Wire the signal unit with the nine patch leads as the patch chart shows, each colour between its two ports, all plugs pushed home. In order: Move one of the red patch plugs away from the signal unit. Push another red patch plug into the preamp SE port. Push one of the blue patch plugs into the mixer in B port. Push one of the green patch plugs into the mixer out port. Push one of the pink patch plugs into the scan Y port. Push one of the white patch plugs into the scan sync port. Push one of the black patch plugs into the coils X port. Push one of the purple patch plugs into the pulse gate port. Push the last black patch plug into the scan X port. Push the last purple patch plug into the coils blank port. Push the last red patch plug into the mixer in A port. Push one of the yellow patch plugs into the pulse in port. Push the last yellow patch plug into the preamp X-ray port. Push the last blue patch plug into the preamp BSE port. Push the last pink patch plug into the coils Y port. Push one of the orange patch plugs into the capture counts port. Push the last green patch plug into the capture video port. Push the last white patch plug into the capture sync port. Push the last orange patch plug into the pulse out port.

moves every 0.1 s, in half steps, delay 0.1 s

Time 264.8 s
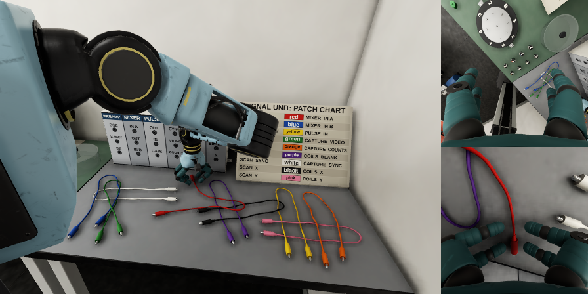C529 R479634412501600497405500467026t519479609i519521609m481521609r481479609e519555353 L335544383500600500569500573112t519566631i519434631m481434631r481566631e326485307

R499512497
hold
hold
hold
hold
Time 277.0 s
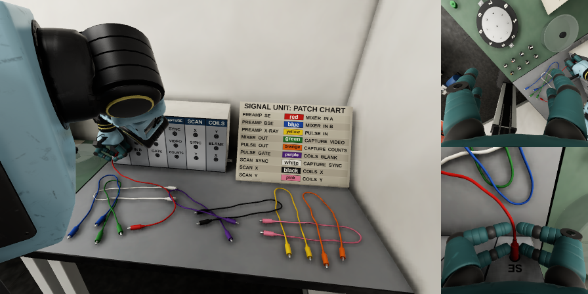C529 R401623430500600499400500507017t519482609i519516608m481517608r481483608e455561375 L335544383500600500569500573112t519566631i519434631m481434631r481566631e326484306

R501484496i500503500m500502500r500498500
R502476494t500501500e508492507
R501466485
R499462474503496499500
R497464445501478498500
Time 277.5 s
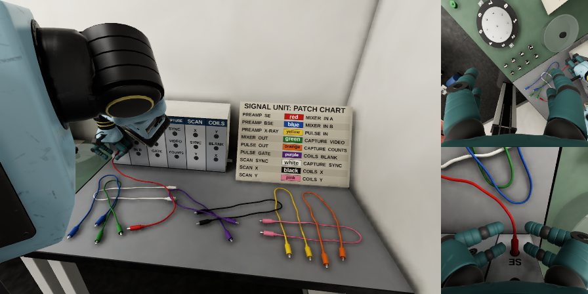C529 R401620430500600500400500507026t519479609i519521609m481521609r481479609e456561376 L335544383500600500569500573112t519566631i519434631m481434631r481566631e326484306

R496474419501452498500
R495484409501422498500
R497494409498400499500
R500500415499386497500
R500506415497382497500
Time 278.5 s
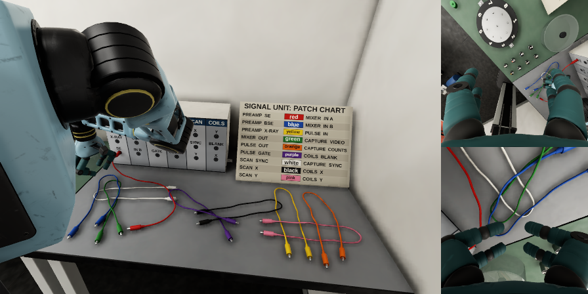C529 R400616398501600502456503410026t519479609i519521609m481521609r481479609e472565374 L335544383500600500569500573112t519566631i519434631m481434631r481566631e326484307

R503518399499384497500
R504520401499384497500
R504520403497384497500
R506522408497384497500
R507524413499382497500
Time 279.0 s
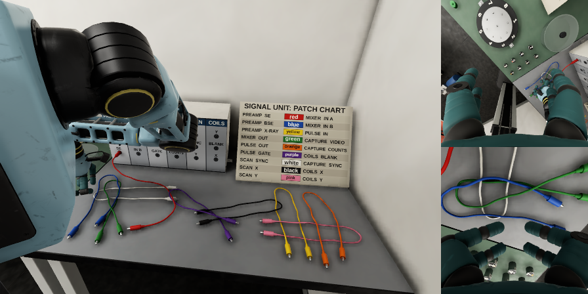C529 R400621376501600503544502410026t519479609i519521609m481521609r481479609e476565373 L335544383500600500569500573112t519566631i519434631m481434631r481566631e326484307

R508526422499382497500
R506526432500384496500
R506526449500396496500
R504524461499412497500
R505520476498438499500
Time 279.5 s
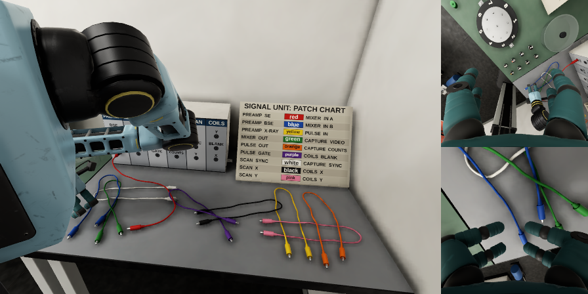C529 R402626362501600504595500470026t519479609i519521609m481521609r481479609e476564375 L335544383500600500569500573112t519566631i519434631m481434631r481566631e326484307

R503516486498462499500
hold
R501504496500494500500
hold
hold
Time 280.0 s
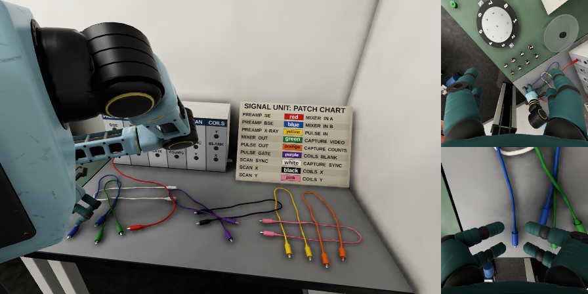C529 R402629360501600504600499492026t519479609i519521609m481521609r481479609e475563375 L335544383500600500569500573112t519566631i519434631m481434631r481566631e326484307

R501500498
hold
hold
hold
R500500500
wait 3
R500508500500498500500
R502516501
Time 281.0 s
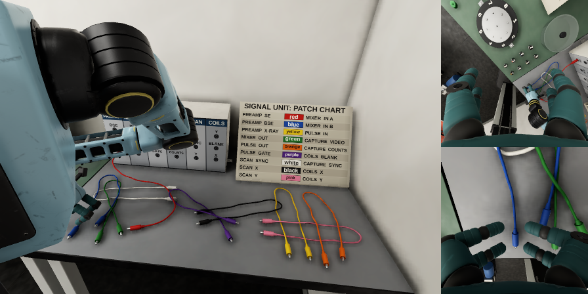C529 R402629360501600504600500492026t519479609i519521609m481521609r481479609e475563375 L335544383500600500569500573112t519566631i519434631m481434631r481566631e326484307

R503526499500496500500
R504530500
R503530499
R503526499
R501520498
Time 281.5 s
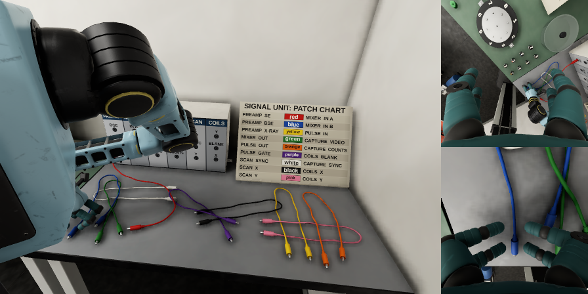C529 R402635360501600503600499493026t519479609i519521609m481521609r481479609e475564374 L335544383500600500569500573112t519566631i519434631m481434631r481566631e326484307

R501514498
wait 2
Rm500500501r500500501
hold
Rr500499501
hold
Rt500505500i500495500m500496501r500504501
R501504498
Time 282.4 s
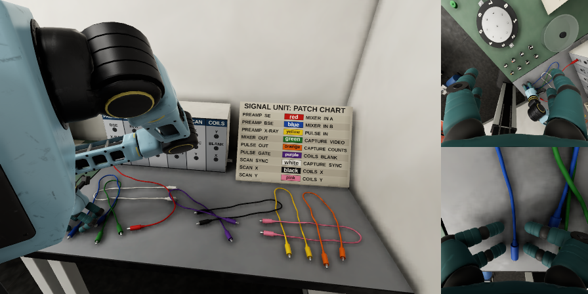C529 R402637360500600503600500494026t519479609i519521609m481520609r481479608e475565373 L335544383500600500569500573112t519566631i519434631m481434631r481566631e326484307

Rt500505500i500495500m500496501r500504501
R501506498t500505500i500495500m500496501r500504501
Rt500505500i500495500m500496501r500504501
R503506499t500505500i500495500m500496501r500504501
R503508499t500505500i500495500m500496501r500504501
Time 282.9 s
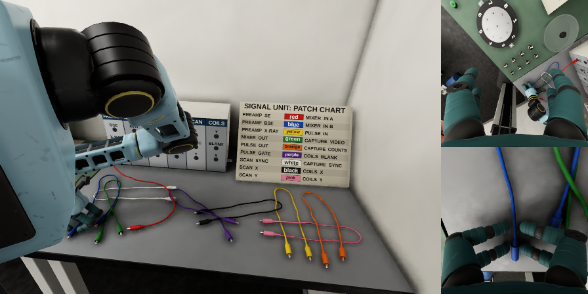C529 R402637360500600503600500494009t519488609i519513609m481514608r481486608e475565373 L335544383500600500569500573112t519566631i519434631m481434631r481566631e326484307

Rt500505500i500495500m500501501r500499501
Rt500505500i500495500
Rt500505500i500495500
R503508499t500505500i500495500
Rt500502498i500496497m500497499r500503499
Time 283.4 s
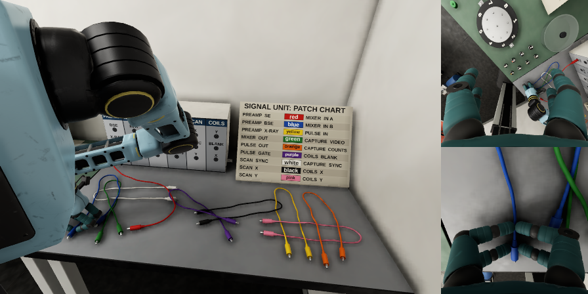C529 R402637360500600503600500494000t519494609i519508609m481513608r481487608e475565373 L335544383500600500569500573112t519566631i519434631m481434631r481566631e326484307

Rt500506494i500489492m500490494r500510494
R503508499t500510491i500484486m500484489r500516489
R503502499t500511491i500483485m500484488r500516488
R501496498i500484486
R501484498
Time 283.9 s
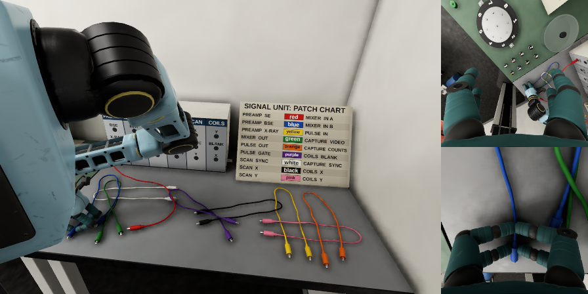C529 R402637360501600503600500494000t519495608i519506608m481511607r481489606e475565373 L335545383500600500569500573112t519566631i519434631m481434631r481566631e326485307

R501470498
R501460498
R501458498
R501464498
R501472498
